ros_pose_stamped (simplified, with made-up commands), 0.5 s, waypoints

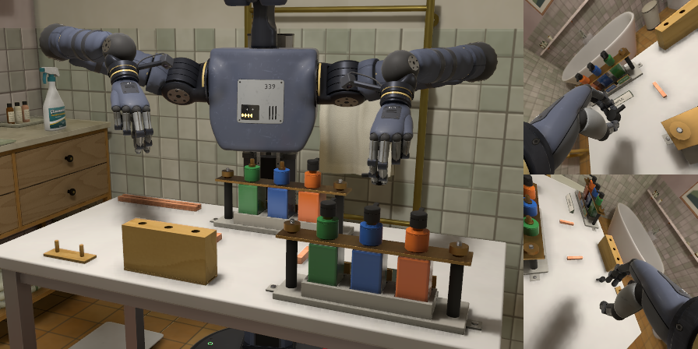R 471 -211 1043, 0 0 -100, 86 51 0, 39, tips 15 20 124, 24 73 125, 6 74 126, -10 41 66, -22 39 60. L 545 290 1011, 0 1 -100, -98 20 0, 15, tips 15 -33 124, 24 -64 125, 6 -62 125, -10 -43 56, -22 -42 51. Base. Camera 1655 211 1277, -96 -13 -24, -13 99 0
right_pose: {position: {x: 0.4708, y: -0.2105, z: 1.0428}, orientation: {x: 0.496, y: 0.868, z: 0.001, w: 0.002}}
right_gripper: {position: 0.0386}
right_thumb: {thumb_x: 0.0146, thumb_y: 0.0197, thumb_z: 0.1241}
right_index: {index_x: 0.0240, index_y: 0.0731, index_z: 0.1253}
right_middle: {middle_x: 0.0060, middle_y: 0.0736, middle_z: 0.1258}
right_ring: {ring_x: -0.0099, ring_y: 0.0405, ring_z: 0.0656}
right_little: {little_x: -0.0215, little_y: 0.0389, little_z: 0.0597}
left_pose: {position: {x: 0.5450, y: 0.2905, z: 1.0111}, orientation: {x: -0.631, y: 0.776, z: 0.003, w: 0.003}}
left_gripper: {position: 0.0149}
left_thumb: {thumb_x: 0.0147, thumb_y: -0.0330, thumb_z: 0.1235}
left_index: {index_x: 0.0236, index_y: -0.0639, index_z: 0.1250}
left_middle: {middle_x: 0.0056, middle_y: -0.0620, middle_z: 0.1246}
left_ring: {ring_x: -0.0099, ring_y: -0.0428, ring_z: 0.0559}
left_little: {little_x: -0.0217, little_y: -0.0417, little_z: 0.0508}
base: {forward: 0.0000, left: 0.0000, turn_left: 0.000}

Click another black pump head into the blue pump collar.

right_pose: {position: {x: 0.4711, y: -0.2106, z: 1.0427}, orientation: {x: 0.496, y: 0.868, z: 0.001, w: 0.002}}
right_gripper: {position: 0.0390}
right_thumb: {thumb_x: 0.0148, thumb_y: 0.0198, thumb_z: 0.1241}
right_index: {index_x: 0.0240, index_y: 0.0733, index_z: 0.1254}
right_middle: {middle_x: 0.0060, middle_y: 0.0740, middle_z: 0.1257}
right_ring: {ring_x: -0.0099, ring_y: 0.0403, ring_z: 0.0659}
right_little: {little_x: -0.0211, little_y: 0.0391, little_z: 0.0592}
left_pose: {position: {x: 0.5002, y: 0.2131, z: 1.0425}, orientation: {x: -0.326, y: 0.945, z: 0.000, w: -0.001}}
left_gripper: {position: 0.0000}
left_thumb: {thumb_x: 0.0182, thumb_y: -0.0635, thumb_z: 0.1101}
left_index: {index_x: 0.0206, index_y: -0.0464, index_z: 0.1185}
left_middle: {middle_x: 0.0057, middle_y: -0.0475, middle_z: 0.1181}
left_ring: {ring_x: -0.0102, ring_y: -0.0426, ring_z: 0.0558}
left_little: {little_x: -0.0210, little_y: -0.0408, little_z: 0.0514}
base: {forward: -0.0001, left: 0.0000, turn_left: 0.000}
